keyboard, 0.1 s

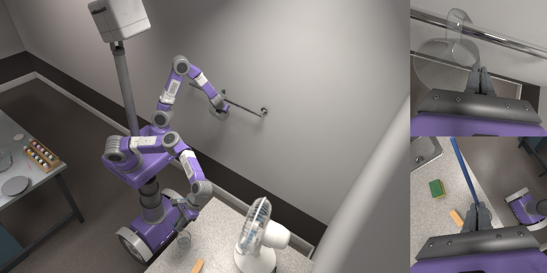R -101 1148 649, -47 84 -29, -53 -1 85, 7. L 154 1155 1505, 31 79 52, 85 1 -52, 7. Camera 1378, 1 68 73, 100 -2 0

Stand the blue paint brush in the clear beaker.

R> x7 L> x7
